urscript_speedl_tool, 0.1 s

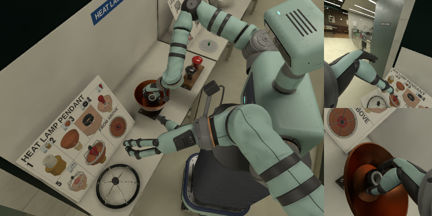R -45 857 630, 0 100 0, -92 1 38, 51, tips 13 6 105, 18 70 105, 3 69 105. L -34 421 221, -67 53 52, 66 13 74, 81, tips 13 10 103, 18 -89 104, 3 -89 105. Base. Camera 935, 0 83 56, 100 0 0

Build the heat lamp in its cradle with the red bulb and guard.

speedl(in_tool([-0.003, 0.003, 0.001, -0.04, 0.01, 0.77]), a=5) # right
rq_move(150) # right
set_thumb([0.004, 0.058, -0.015]) # right
set_index([0.000, -0.038, -0.010]) # right
set_middle([-0.003, -0.028, -0.010]) # right
speedl(in_tool([-0.001, 0.002, -0.004, 0.00, 0.00, 0.00]), a=5) # left
rq_move(0) # left
set_thumb([0.000, 0.000, 0.000]) # left
set_index([0.000, 0.000, 0.000]) # left
set_middle([0.000, 0.000, 0.000]) # left
set_base([0.000, 0.000, 0.00])
